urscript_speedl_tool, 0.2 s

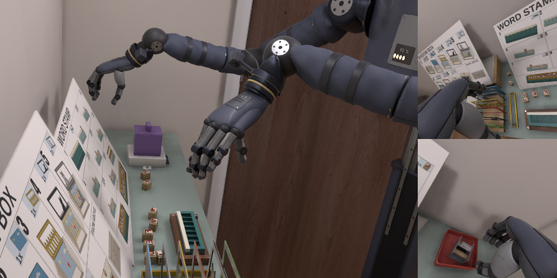R -256 388 1292, -14 99 1, -99 -14 1, 40, tips 15 19 124, 21 74 126, 4 74 125, -13 75 122, -28 77 109. L 60 326 767, 0 100 0, 78 0 62, 96, tips 15 12 123, 21 -106 124, 4 -106 125, -13 -107 122, -28 -104 102. Base. Camera 564, 4 35 94, 99 -12 0

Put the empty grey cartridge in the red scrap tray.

halt
